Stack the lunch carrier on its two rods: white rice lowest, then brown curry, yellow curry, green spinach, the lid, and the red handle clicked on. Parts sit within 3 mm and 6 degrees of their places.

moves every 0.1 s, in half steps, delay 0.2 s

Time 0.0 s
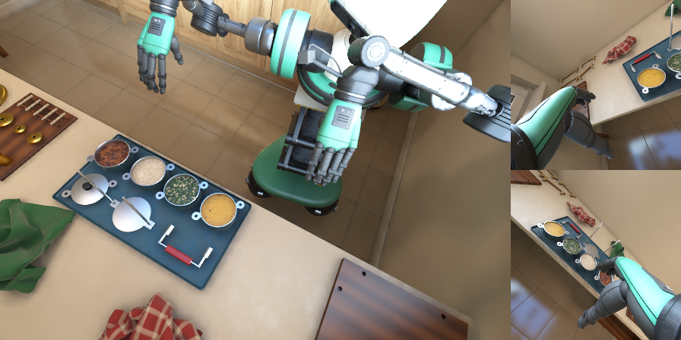C562 R450620384500600500471500404096t515488623i521606624m504606625r487607622l472604602e465629468 L542617323500600500529500596096t515512623i521394624m504394625r487393622l472396602e632590337

hold
R501492502e497504492 L501490502e493512493
R501474504498500501500e492502481 L501474504498500501500e482524486
R499456506e491490477 L501456504e477522489
R501450504e491478477 L501450504e473518497
R501454502e494474477 L501456502e470518499
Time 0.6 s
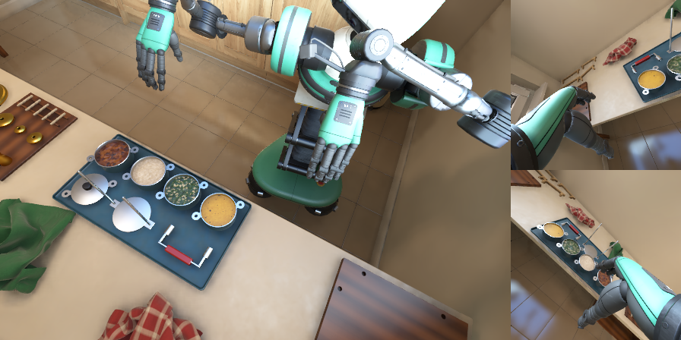C562 R450615384500600499472499404096t515488623i521606624m504606625r487607622l472604602e463628464 L542611324500600499529501596096t515512623i521394624m504394625r487393622l472396602e629593335

R499464498e497474482 L500468497e474518504
R498482497502502499500e499488486 L500484493502500499500e475526503
R499498496e499504486 L498500494e478534501
Re499510488 Le489524498
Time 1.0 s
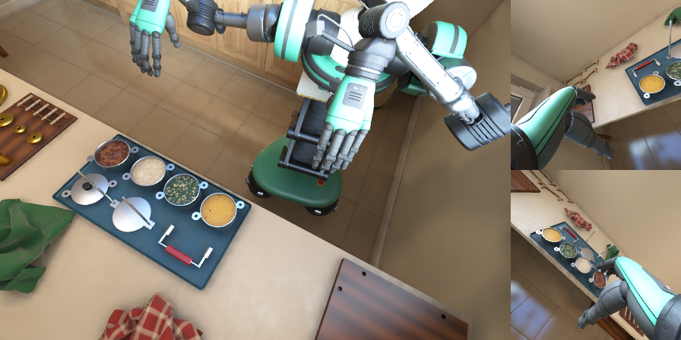C562 R450607385500600500471500404096t515488623i521606624m504606625r487607622l472604602e462623460 L542604324500600499529501596096t515512623i521394624m504394625r487393622l472396602e623597336

R499500498 L499500498
hold
hold
B501497500
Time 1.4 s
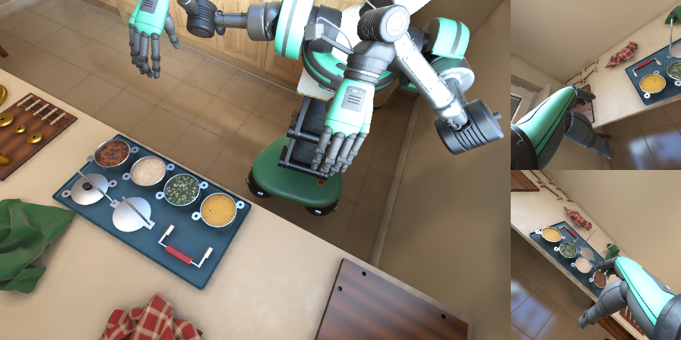C562 R450608384500600500471500404096t515488623i521606624m504606625r487607622l472604602e462624459 L542605323500600500529500596096t515512623i521394624m504394625r487393622l472396602e621600336

B507486500
B514472500
B519461500
B520459499
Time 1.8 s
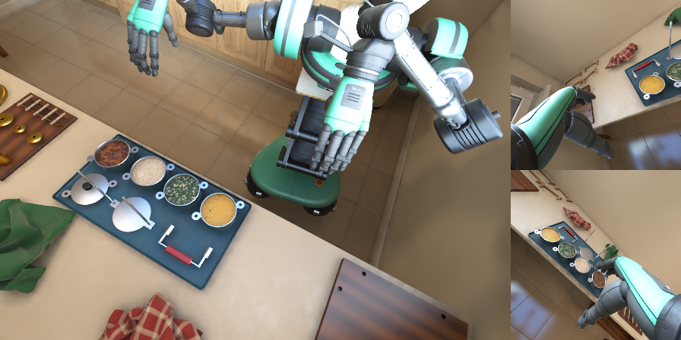C562 R446606383499600500471500404096t515488623i521606624m504606625r487607622l472604602e456624458 L538604323499600499529501596096t515512623i521394624m504394625r487393622l472396602e615600335

B518465499
B511479500
hold
hold
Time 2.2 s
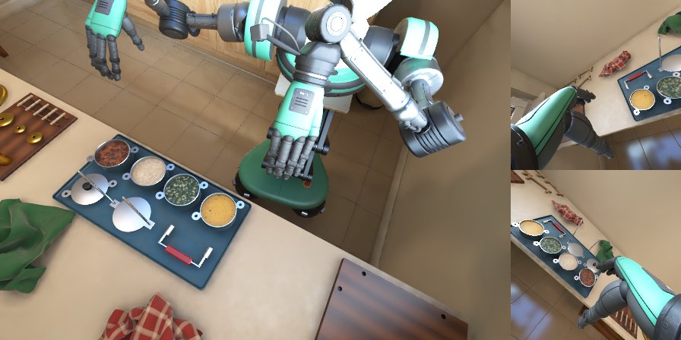C562 R425609380501600500471501404096t515488623i521606624m504606625r487607622l472604602e440624455 L517605319501600500529500596096t515512623i521394624m504394625r487393622l472396602e599600332

hold
hold
hold
hold
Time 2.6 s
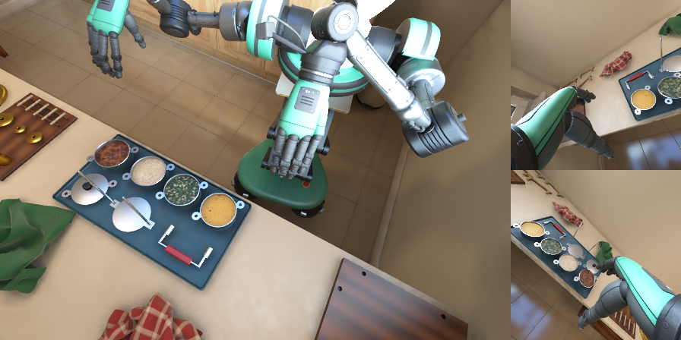C562 R429607380500600500471500404096t515488623i521606624m504606625r487607622l472604602e440624455 L521604320500600500529500596096t515512623i521394624m504394625r487393622l472396602e600600332

hold
R506496501
hold
L500500500
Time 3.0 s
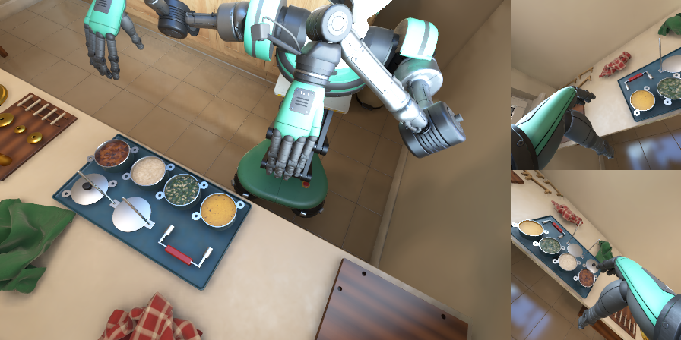C562 R428607380500600500471500404096t515488623i521606624m504606625r487607622l472604602e440624455 L520605320500600500529500596096t515512623i521394624m504394625r487393622l472396602e599600332

Rt500499500i500501500
Rt500494498i500507497m500504498r500502499
Rt500486493i500516491m500512493r500508496l500504497
Rt500480487i500520487m500517488r500514491l499510493
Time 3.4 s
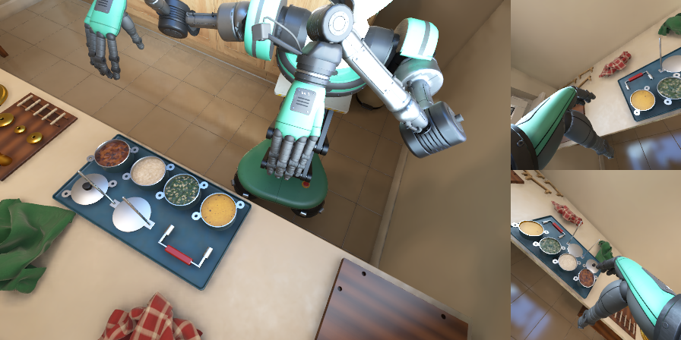C562 R428608380500600500471500404096t515487623i521606624m504607625r487607621l472604602e440624455 L520605319500600500529500596096t515512623i521394624m504394625r487393622l472396602e599600332

Rt501482487i500518487m500516488r500515489l498517485
Rt498490491i500512489m500513490r500515488
Rt500496495i500506494m500508494r500511491l499509491
Rt500498497i500502497
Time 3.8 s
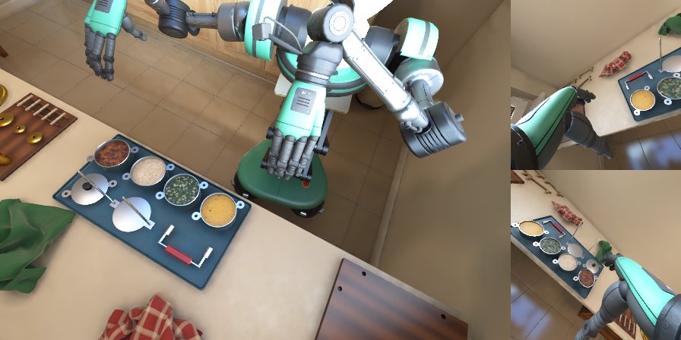C562 R428608380500600500471500404096t515465609i521628610m504626611r487624610l471618592e440624455 L520605319500600500529500596096t515512623i521394624m504394625r487393622l472396602e599600332

Rl499504495
Rl499504495 L507498503
Rl499504495 L521498502e525488497
L547498503e560478494
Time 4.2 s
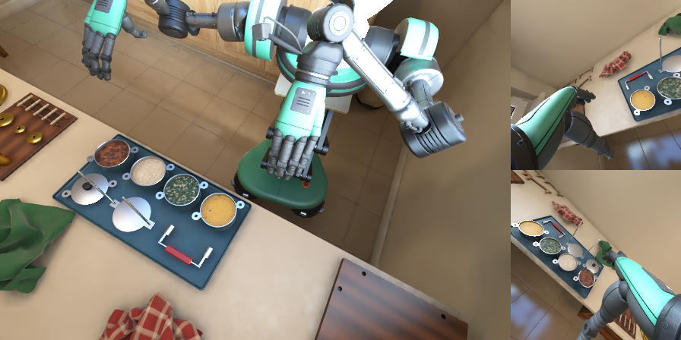C562 R428608380500600500471500404096t515463606i521630607m504630608r487630605l470621588e440624455 L520605320500600500529500596096t515512623i521394624m504394625r487393622l472396602e600600332

L578498506e591468496
L599498508e616466503
L607498509e624466514
L609498511e626464528
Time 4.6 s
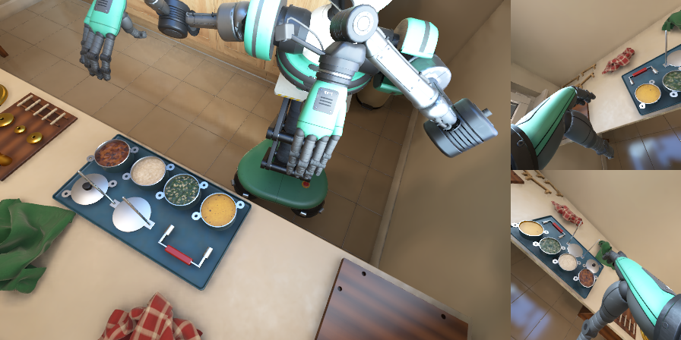C562 R428608380500600500471500404096t515463606i521630607m504630608r487630605l470624585e440624455 L535605321500600499529501596096t515512623i521394624m504394625r487393622l472396602e618594331

L609498511e629468543
L609500511e619482550
L606498510e604504548
L592498508e581520540
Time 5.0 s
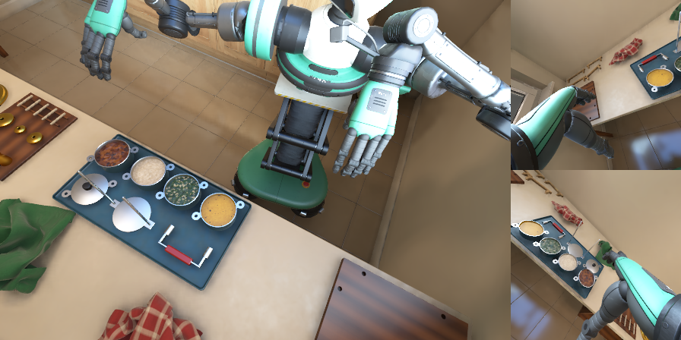C562 R428607380500600500471500404096t515463606i521630607m504630608r487630605l470624585e440624455 L558605323500600499529501596096t515512623i521394624m504394625r487393622l472396602e645588339

L564498503e557518531
L536498502
L516498501
hold
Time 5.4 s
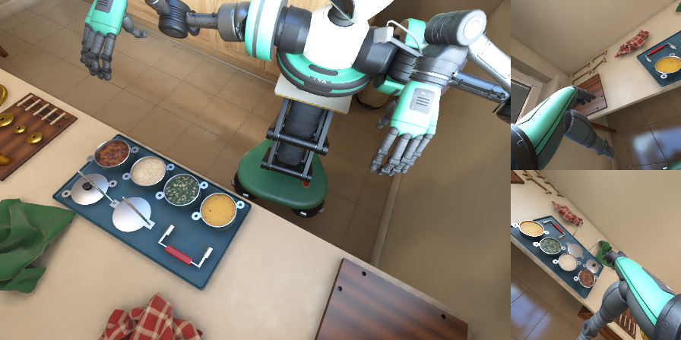C562 R428608380500600500471500404096t515463606i521630607m504630608r487630605l470624585e440624455 L573605324500600500529500596096t515512623i521394624m504394625r487393622l472396602e658591346

hold
hold
R500500497
R502502489498498501500
R503506470496494501500
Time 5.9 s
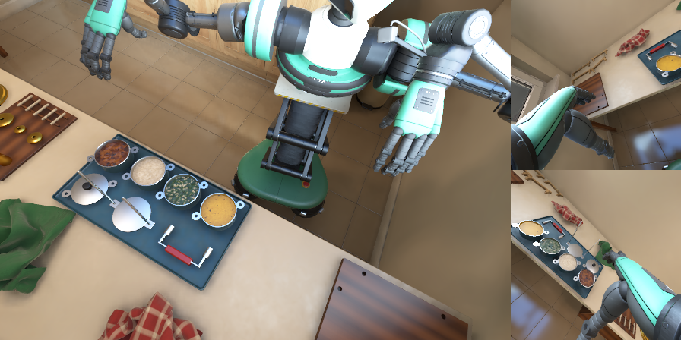C562 R428607380500600500471500404096t515463606i521630607m504630608r487630605l470624585e440624455 L574604324500600500529500596096t515512623i521394624m504394625r487393622l472396602e658591347

R505514449496490501500
R509520430494488502500e495492486
R513528415490486503500e495492486
R515534408487484502500e495488486 L500500500
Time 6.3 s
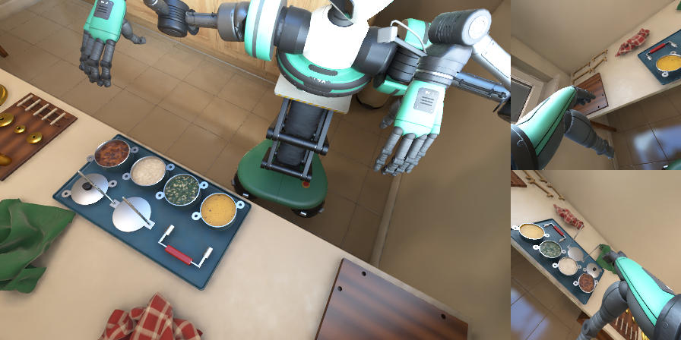C562 R429610372500600498476498403096t515463606i521630607m504630608r487631605l470624585e439622453 L574604324500600500529500596096t515512623i521394624m504394625r487393622l472396602e658591347

R517544407488484501500e495488489
R516548410487484502500e495488486
R515554415486486501500e496492488
R512552427486490501500e497492490
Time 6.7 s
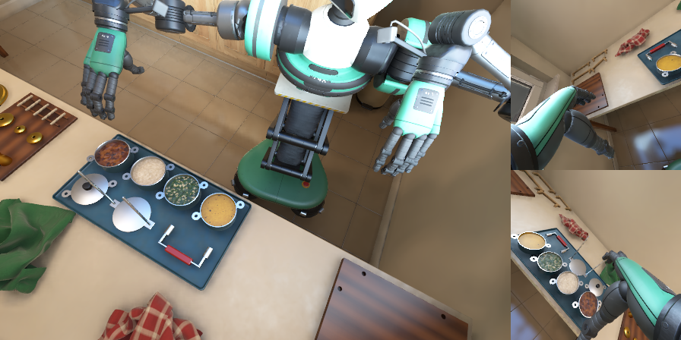C562 R432618353499600490487490401096t515463606i521630607m504630608r487631605l470624585e438618450 L574605324500600500529500596096t515512623i521394624m504394625r487393622l472396602e659591347

R510550441488492501500e497494490
R507544455491494501500e498496494
R504536468491496501500e499500496
R502522479493496500500
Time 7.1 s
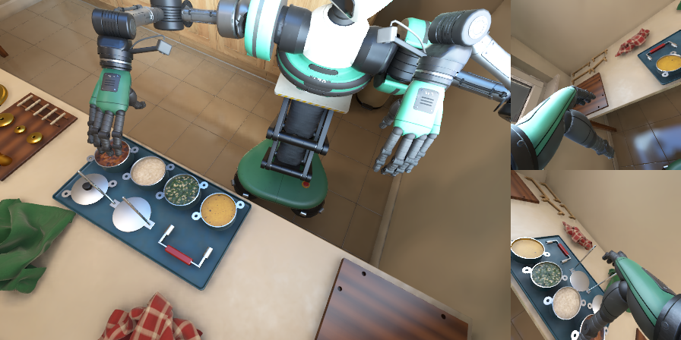C562 R434629338499599483495483402096t515463606i521630607m504630608r487631605l470624585e437616449 L574605324500600500529500596096t515512623i521394624m504394625r487393622l472396602e659591347

R501510492
hold
R500500500
hold
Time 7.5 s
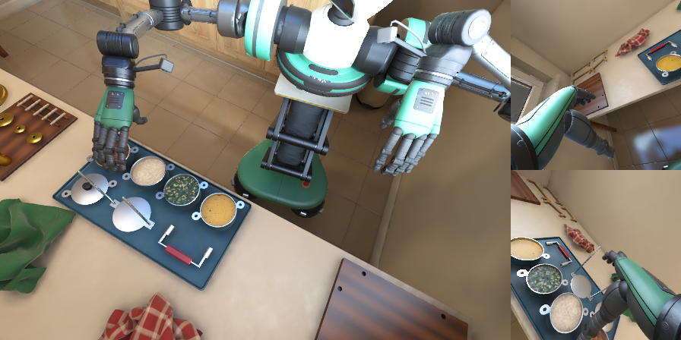C562 R435633334500598479497479402096t515463606i521630607m504630608r487631605l470624585e437615449 L574604324500600500529500596096t515512623i521394624m504394625r487393622l472396602e659591347

hold
R500512500t500505505i500494505m500494505r500495505l502495506
R498528501t500511509i500488509m500488509r500489509l502490511
R498550501t500512509i500488510m500487510r500488510
R498566501500502500500t500510507i500495504m500495504r500494504
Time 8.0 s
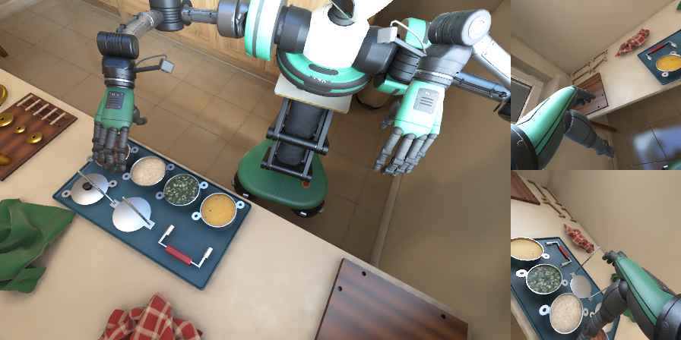C562 R435635334500598479497479402096t515466609i521627610m504627611r487628607l471621588e438618448 L574604324500600500529500596096t515512623i521394624m504394625r487393622l472396602e659591347

R498572501i500495503m500496503r500495503
R498572501t500504503i500495502m500497501
R498572501t500493495i500498501m500498501r500499501
R497572502t500498498i500500501m500499501r500499501e511528512
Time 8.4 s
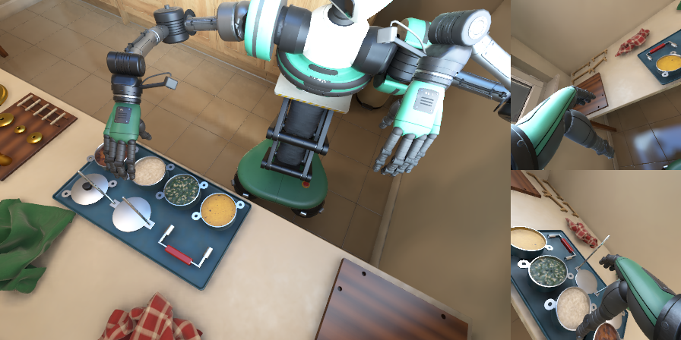C562 R434649334500598479496479402096t515478618i521617617m504618619r487618615l472614595e440629450 L574604324500600500529500596096t515512623i521394624m504394625r487393622l472396602e659591347

R498568501t500500499
R500560500t500502501
R500548500t500505503i500498501m500499501
R498536501t500515505i500489504m500494502r500493504l500493505
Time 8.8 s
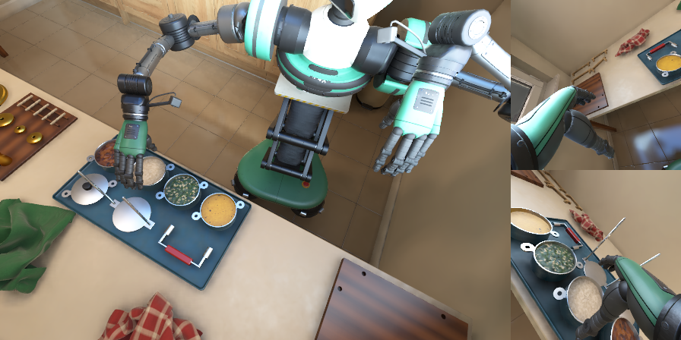C562 R434664335500598479496479402096t515477616i521616619m504616620r487616616l472614595e442635451 L574604324500600500529500596096t515512623i521394624m504394625r487393622l472396602e659591347

R500520500t500499500i500496502m500498501r500498501l500498502
R500508500t500502502i500494504m500493504r500494504l500494504
Rt500493498i500493504m500490504r500491503l500493505
Ri500488503m500489503r500488503l501491506
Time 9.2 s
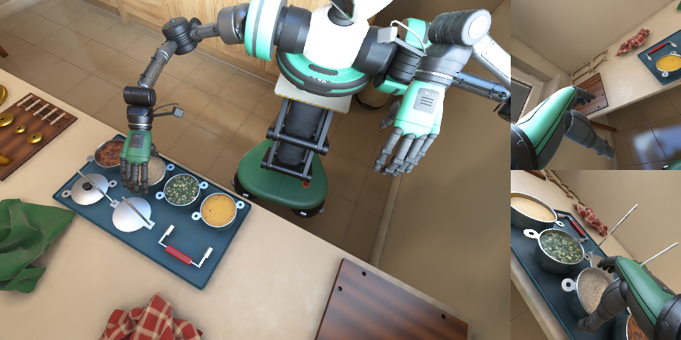C562 R434671335500598479496479402096t515482619i521610621m504613621r488612618l472610598e443637452 L574604324500600500529500596096t515512623i521394624m504394625r487393622l472396602e659591347

Rt500497498i500488502m500489501r500489501l501491505
Ri500494500m500494500l501492504
Ri500502500m500494500r500495500l500498501
Rt500516505i500493501r500494500l500497502
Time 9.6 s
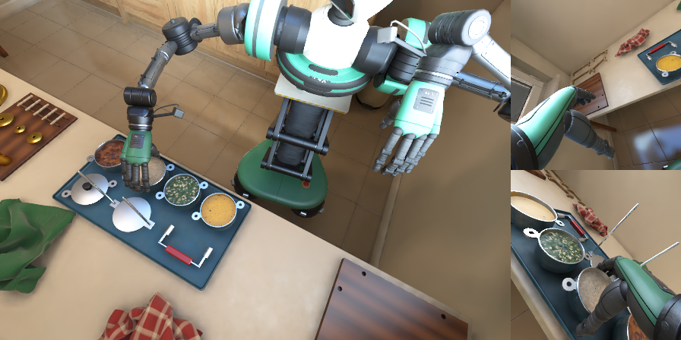C562 R434671335500598479496479402096t515478618i521597625m504599625r488599621l472599605e443637452 L574604324500600500529500596096t515512623i521394624m504394625r487393622l472396602e659591347

Rt500535507i500481501m500492500r500498500l500499501
R500500500t501552504i499471500m500487500r500497500l500496502
R500492500t501549502i499471500m500485500
R500478500t502550500i499469498m500482499r500492501l500497501
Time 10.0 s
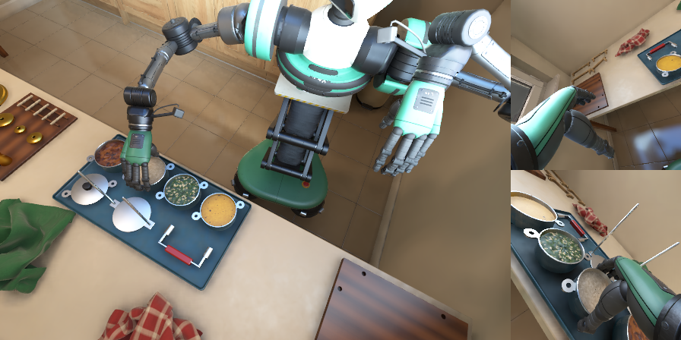C562 R434671335500598479496479402094t515486621i521595625m504596625r488595621l473596607e443637452 L574604324500600500529500596096t515512623i521394624m504394625r487393622l472396602e658591347

R502456499t501549500r500491501
R500432500498502501500t501548500i499468499m501481499
R501412502498510501500i499467499r501493500
R503400500500520500500t499544501i499471500m501481499
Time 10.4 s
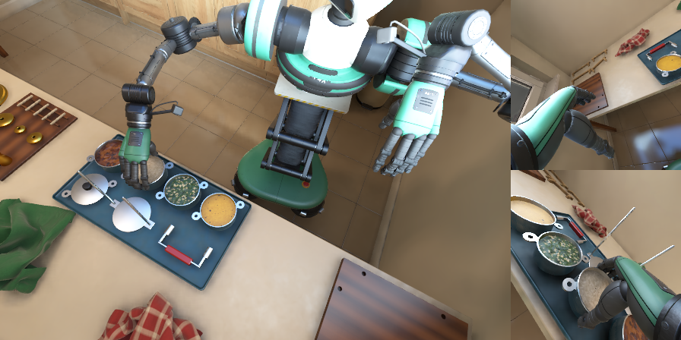C562 R434665334500598479496479402093t516489623i521596625m503597625r487594622l473592608e442634451 L573605324500600500529500596096t515512623i521394624m504394625r487393622l472396602e658591347

R503396500500528500500t498540501i499472500m501482499
R504394499500530500500t498538501i499470500r501493500
R504406495500528500500t497537502
R500424490500524500500i498471500e492344503
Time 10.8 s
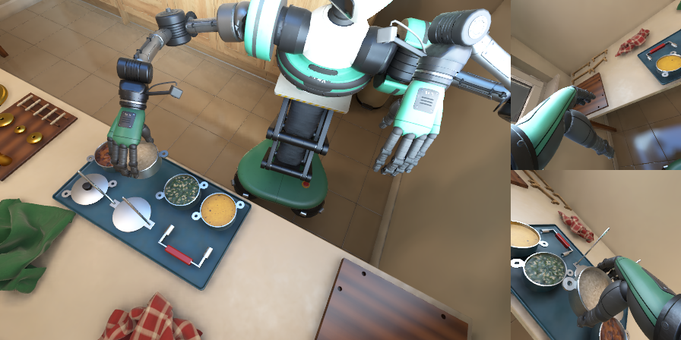C562 R434644335496598479481479404093t517489623i522597625m504598625r487594622l473592608e438623449 L573604324500600500529500596096t515512623i521394624m504394625r487393622l472396602e658591347

R497438485500522500500e507334500
R495442476500524500500t497536502
R494446457499528498500
R488450439499532498500t497535502
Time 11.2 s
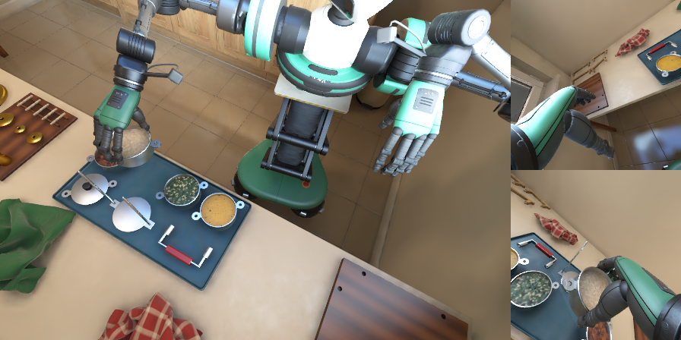C562 R433629332492598481463480409093t516489623i521597625m504598625r487594622l473592608e439591448 L573604324500600500529500596096t515512623i521394624m504394625r487393622l472396602e658591347

R487460423500534500500
R483472414500534500500
R479482409498532501500t496534502m501483499r502493500
R480492418498526501500e531486399
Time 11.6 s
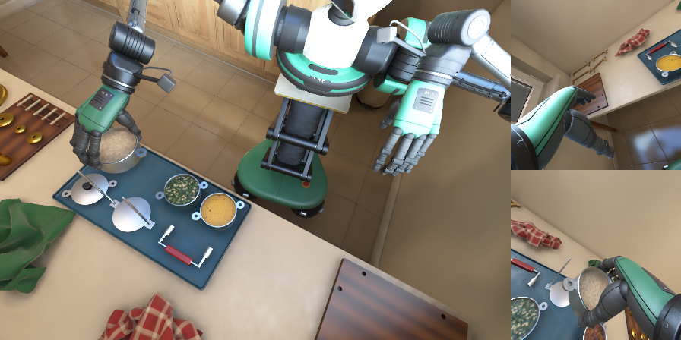C562 R429620319488598484442480421093t516489623i521597625m504598625r487594622l473592608e448570429 L573604324500600500529500596096t515512623i521394624m504394625r487393622l472396602e658591347

R485496442498520501500e515510428
R487498468498512501500e504516458
R492498489498506501500e500510483
R497496500
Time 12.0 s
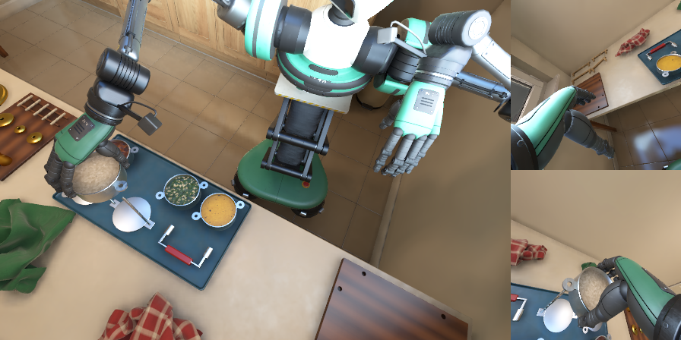C562 R426618304485598486429480432093t515489623i522597625m504598625r488595621l473592608e452569412 L574605324500600500529500596096t515512623i521394624m504394625r487393622l472396602e659591347

Rt496533502i498470500m500482499
hold
hold
hold
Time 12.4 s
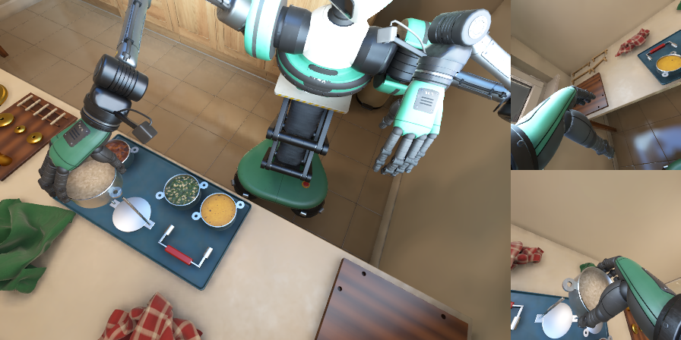C562 R425618303485598486428479434093t515489623i521596625m504598625r487595621l473592608e452570412 L574604324500600500529500596096t515512623i521394624m504394625r487393622l472396602e658591347

R498496504t497532502
hold
hold
hold
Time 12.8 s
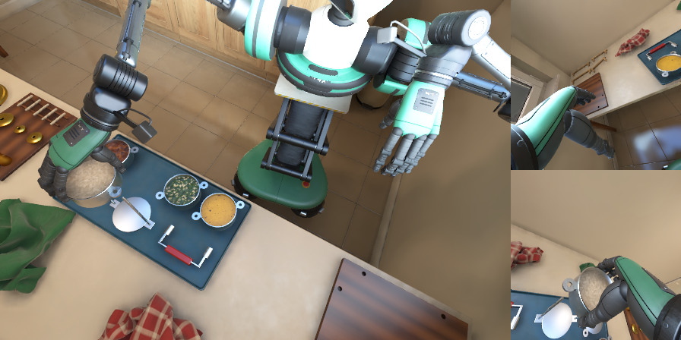C562 R424618303485598486428479434093t514489623i521596625m504598625r487595621l473592608e452570412 L573604324500600500529500596096t515512623i521394624m504394625r487393622l472396602e659591347

R497498507504502499500
R494504512509506499500
R495520511509506499500
R497538510506504498500
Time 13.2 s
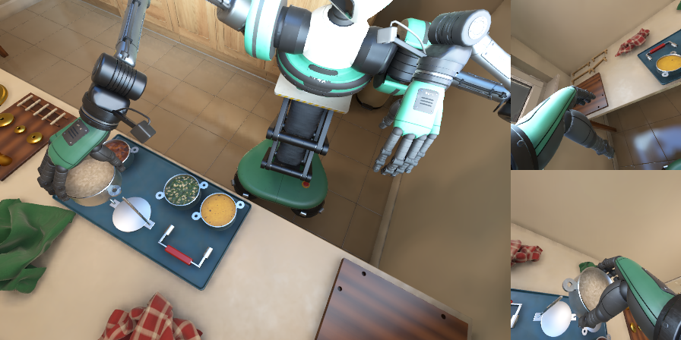C562 R424619305485598489427481434093t515489623i521596625m504598625r487595621l473592608e452570412 L573604324500600500529500596096t515512623i521394624m504394625r487393622l472396602e659591347

R497546507t498531502r502492501
R500542503
R500530500
R501522502
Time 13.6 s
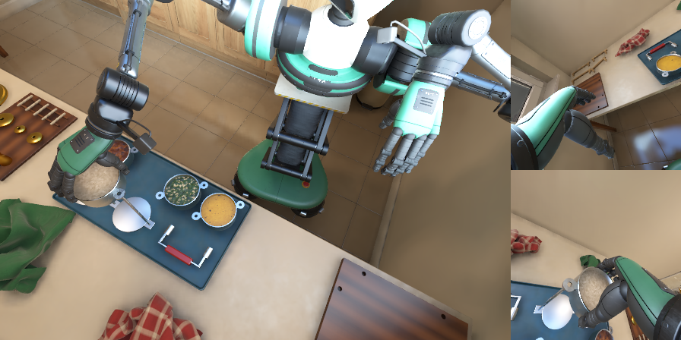C562 R423628306486599492426484435093t515489623i521596625m504598625r488595622l473592608e451572410 L573605324500600500529500596096t515512623i521394624m504394625r487393622l472396602e659591347

R501524502r501493500
R500532500
R500552500
R501572502
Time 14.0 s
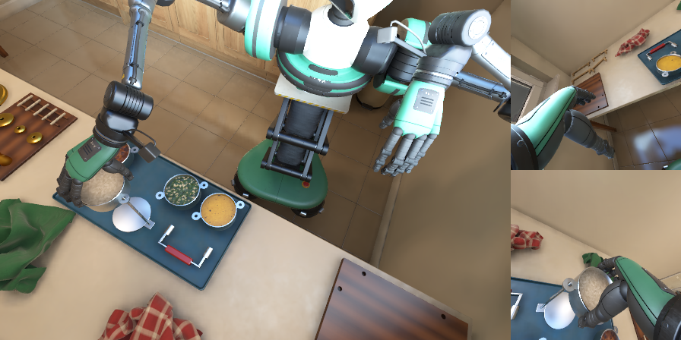C562 R423634306486599492426484435093t515489623i521596625m504598625r488595622l473592608e451573409 L574604324500600500529500596096t515512623i521394624m504394625r487393622l472396602e659591347

R501582502
R500582500e485540486
R500582500e486544483
R498580501
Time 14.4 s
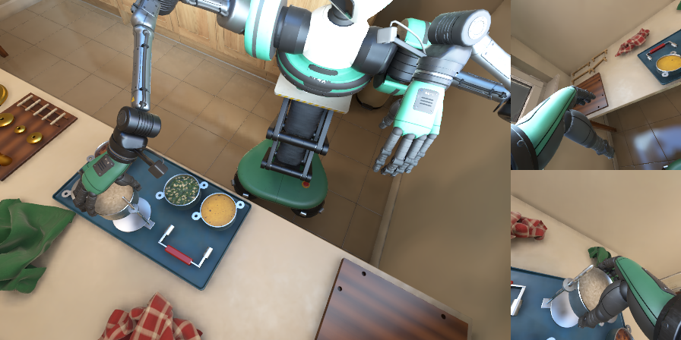C562 R423651306486599492426484435093t515489623i521596625m504598625r487595622l473592608e449579406 L574604324500600500529500596096t515512623i521394624m504394625r487393622l472396602e658591347

R501566502
R501548502
R501530502
R501518502
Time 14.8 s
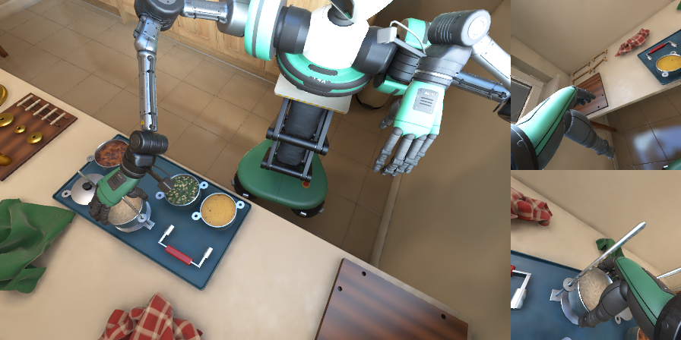C562 R423666306486599492426484435093t515489623i521596625m504598625r487595622l473592608e448585403 L573605324500600500529500596096t515512623i521394624m504394625r487393622l472396602e659591347

R501506502
hold
hold
R500500500
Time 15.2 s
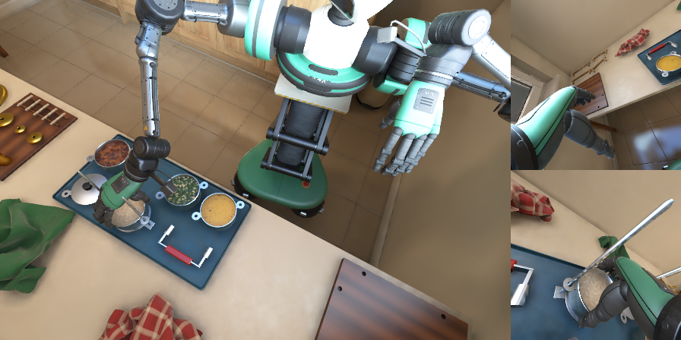C562 R423669306485599492426483435093t515489623i521596625m504598625r487595622l473592608e448586402 L574604324500600500529500596096t515512623i521394624m504394625r487393622l472396602e658591347

Rt499524503i499477501m501487500r501495501
Rt499508501i499492501m500496500r500498500
Rt500499500i500501500m500501500r500501500
Ri500501500m500501500r500501500l500502500
R500498500t499498500i500500501m500501501r500502500
Rt499499500i500500501m500501500r500502500l500503499
R500496500t500498500i500505500m500505500r500507500l500506497
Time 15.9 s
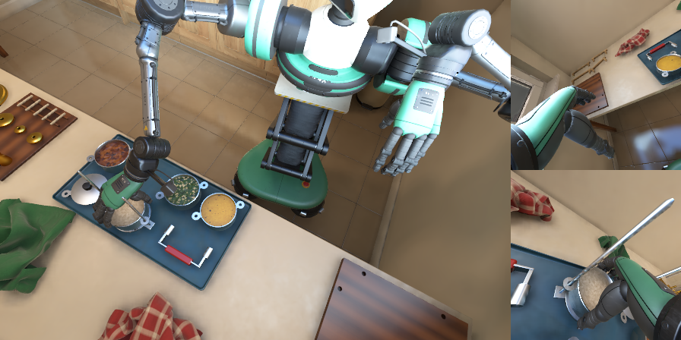C562 R423669306485599492426484435096t515485622i521601625m504601625r487597622l472593608e448586402 L574604324500600500529500596096t515512623i521394624m504394625r487393622l472396602e659591347

R500484500t500496498i500510497m500510498r501512498l500511495
R500466500t500490494i499516492m500514494r501517494l500515491
R501438502t500493495i500511494r500512495
R500414503t500498498i500506496
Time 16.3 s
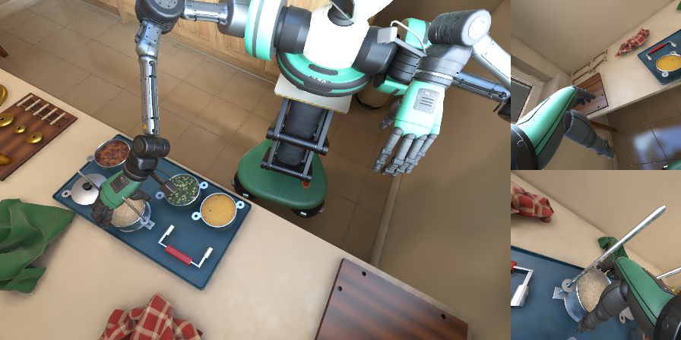C562 R423666306486599492426484435096t515479619i521610623m504610623r488610619l473602604e448585403 L574605324500600500529500596096t515512623i521394624m504394625r487393622l472396602e659591347

R500400500t502502500i500502497
R500396500t502502501i500502498l499504497
R500396500
R500396500t500501500
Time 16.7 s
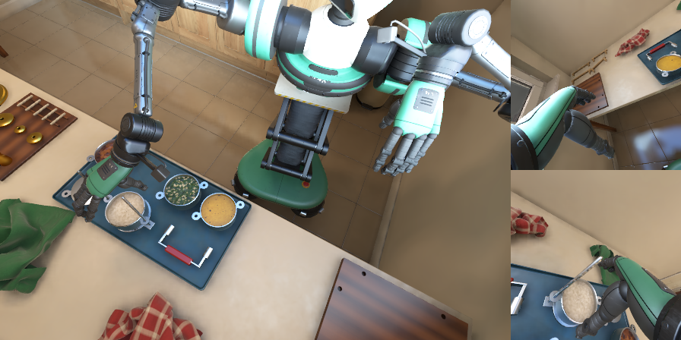C562 R423646306486599492426484435096t516478617i521614620m504616619r487616616l473607600e448578408 L574604324500600500529500596096t515512623i521394624m504394625r487393622l472396602e659591347

R501398502t498501500l499504497
R501404502t498500500
R500430500
R500454500l499504497
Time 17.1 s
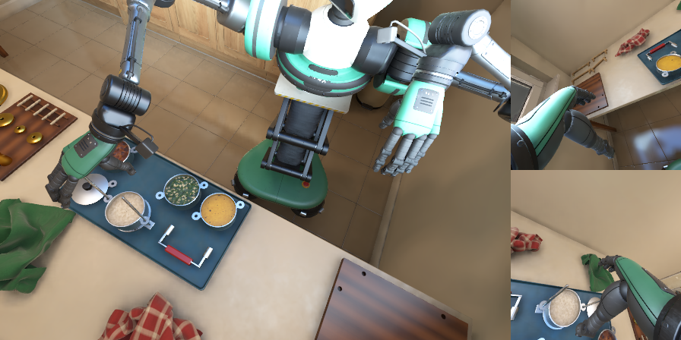C562 R423624306486599492426484435096t515479618i521615619m504616619r487616616l473609599e450573411 L574604324500600500529500596096t515512623i521394624m504394625r487393622l472396602e659591347

R500480500
hold
R500500500
hold
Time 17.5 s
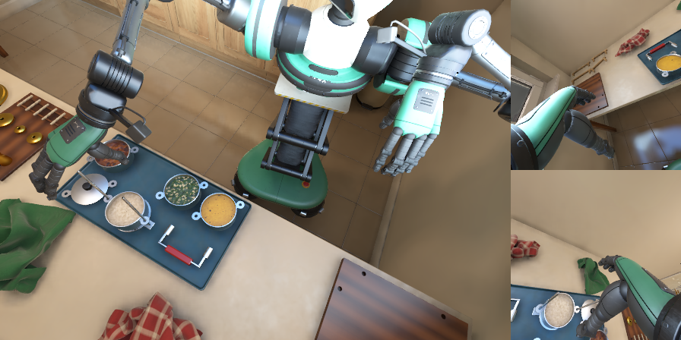C562 R423618306486599492426484435096t515478618i521615619m504616619r487616616l472612597e451571411 L574604324500600500529500596096t515512623i521394624m504394625r487393622l472396602e659591347

hold
hold
R500500500
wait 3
R496498505501500502500
R482494516503498500500
R463488534506498501500
R447484553509496499500
R434484570512492499500
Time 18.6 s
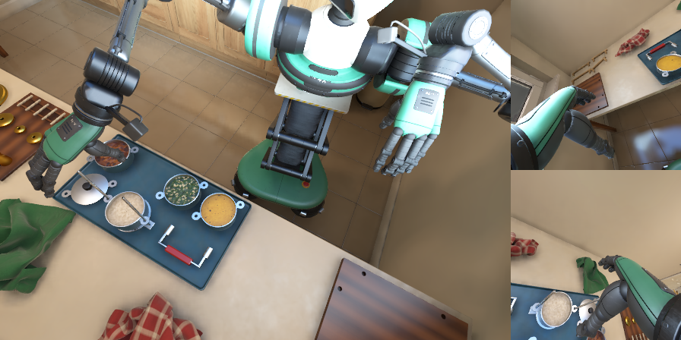C562 R419617309485599494426485434096t515478618i521615619m504616619r487616616l472612597e450572414 L574605324500600500529500596096t515512623i521394624m504394625r487393622l472396602e659591347

R425488584513488498500e476516562
R423496595514484495500e474524570
R427504604514480492500e472538574
R435518606512474489500e472550574
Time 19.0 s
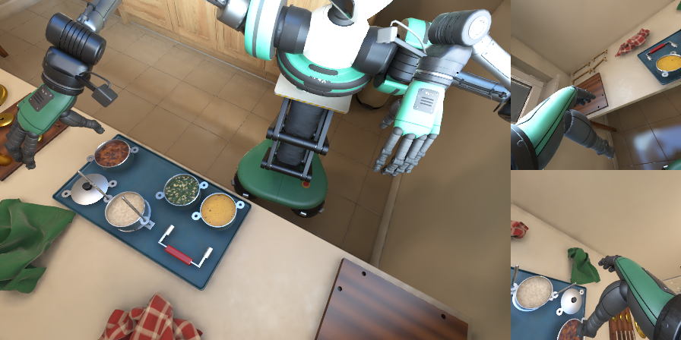C562 R404615327488599502432493427096t515478618i521615619m504616619r487616616l472612597e445576427 L574604324500600500529500596096t515512623i521394624m504394625r487393622l472396602e659591347

R445532601511466487500e476562569
R459544591506458488500e478570562
R475556575502452489500e483576552
R489558557495448489500e488580541
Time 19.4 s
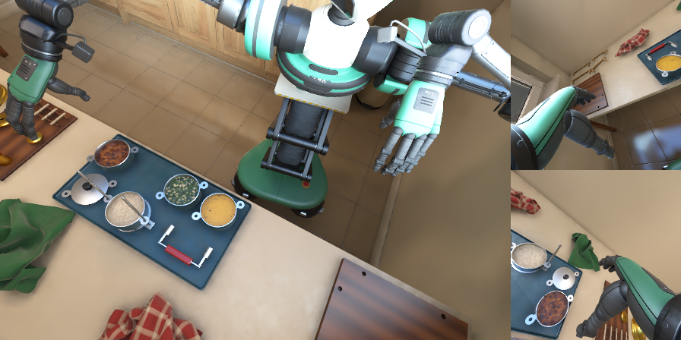C562 R394622348496600506452504412096t515478618i521615619m504616619r487616616l472612597e439589442 L574605324500600500529500596096t515512623i521394624m504394625r487393622l472396602e659591347

R504564539491448491500
R517560520485446493500
R526556506482448496500e498574504
R530546493482452498500e503564500
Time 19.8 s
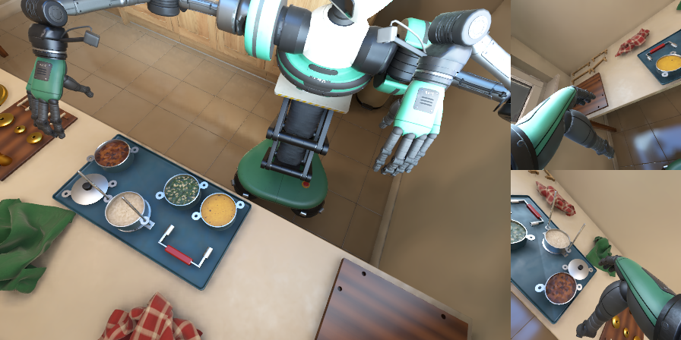C562 R395636356502600498489499401096t515478618i521615619m504616619r487616616l472612597e437608449 L574604324500600500529500596096t515512623i521394624m504394625r487393622l472396602e659591347

R529536486480458500500e503558490
R528528485481466501500e503548490
R526520484484474502500e503536490
R519514489490482500500e502526489
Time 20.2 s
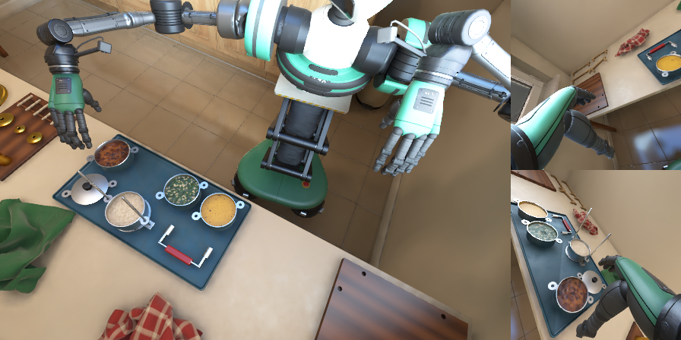C562 R401644353505599484521484403096t515478618i521615619m504616619r487616616l472612597e438620448 L574604324500600500529500596096t515512623i521394624m504394625r487393622l472396602e659591347

R508502494494490499500e503514493
R502500499e500502497
hold
hold
